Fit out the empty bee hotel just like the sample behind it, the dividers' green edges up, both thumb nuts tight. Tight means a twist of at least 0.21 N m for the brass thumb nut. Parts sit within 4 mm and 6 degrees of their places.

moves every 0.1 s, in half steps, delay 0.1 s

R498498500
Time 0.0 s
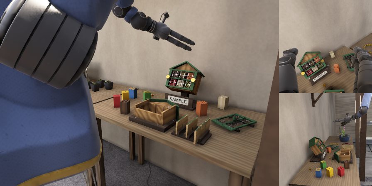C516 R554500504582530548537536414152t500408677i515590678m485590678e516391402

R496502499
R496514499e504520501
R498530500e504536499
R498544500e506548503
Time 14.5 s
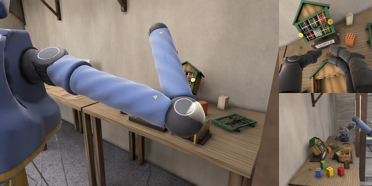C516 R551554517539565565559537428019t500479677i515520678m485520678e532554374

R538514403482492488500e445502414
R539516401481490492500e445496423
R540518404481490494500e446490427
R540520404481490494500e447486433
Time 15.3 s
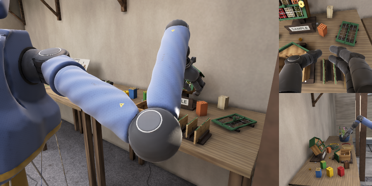C516 R570563471537577552573509433019t500479677i515520678m485520678e506549339

R531532422485492495500e452474452
R524542437487494495500e458482462
R519554455490494498500e462466464
R512558470492496499500e459448460
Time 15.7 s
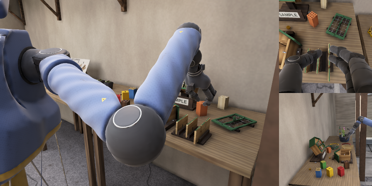C516 R576571457536581546577502436019t500479677i515520678m485520678e499545332

R505552483e469450472
R499540494e481466484
R498520502500500500500e491486492
hold
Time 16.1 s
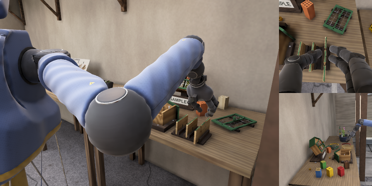C516 R577582454536582544578500437019t500479677i515520678m485520678e492534325

hold
R498496502
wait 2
R497496506
R497496507
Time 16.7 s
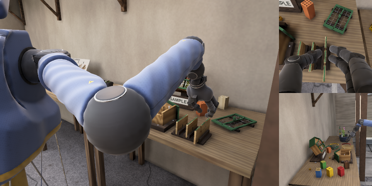C516 R577582454536582545578500437019t500479677i515520678m485520678e491533325

hold
hold
R500500502
R500518502
R500538500
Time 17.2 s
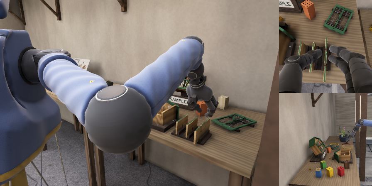C516 R577582454536582545578500437019t500479677i515520678m485520678e491533325

R500548500e498532502
R502548500e498532502
R500546500e494530499
R498542500
